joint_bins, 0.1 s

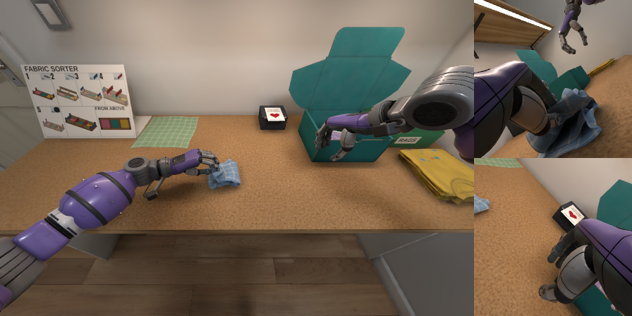R joints 99 73 -62 121 71 -64 28, 504 -250 163, 1 1 -100, 94 34 2, 36, tips 15 22 124, 21 73 125, 4 72 125, -13 73 122. L joints 63 44 -46 83 143 -47 -96, 535 79 44, 22 -71 -67, -19 64 -75, 1, tips 16 -43 122, 20 -59 125, 4 -59 124, -13 -57 122. Torso joints 363. Base. Head 0 46. Camera 186 0 463, 70 0 -72, 0 -100 0

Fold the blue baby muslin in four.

128 128 128 128 128 128 128 94 128 128 128 128 128 128 128 128 128 128 128 128 128 128 128 128 128 128 128 44 128 128 128 128 129 128 128 130 128 128 129 128 128 128 128 128 128 128
